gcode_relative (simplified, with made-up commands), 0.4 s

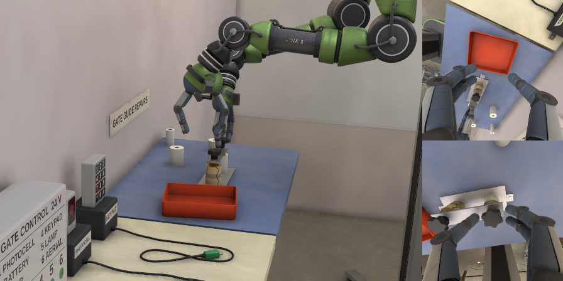R 464 -42 102, -1 -1 -100, -9 -100 1, 46, tips 0 -32 145, 12 30 147, -12 31 147. L 468 239 206, 0 0 -100, 96 28 0, 55, tips 0 36 145, 12 -35 147, -12 -35 147. Base. Camera 161 1812 633, 17 -95 -27, -98 -19 4

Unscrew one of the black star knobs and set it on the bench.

T1 G91 G1 X0.0 Y-0.7 Z0.3 A0.2 B0.0 C-34.5 S41.6
T1 M100 (thumb) 0.0 3.8 -0.4
T1 M100 (index) 0.0 -4.0 0.1
T1 M100 (middle) 0.0 -4.4 0.0
T2 G91 G1 X0.0 Y0.0 Z0.0 A0.0 B0.0 C0.0 S55.2
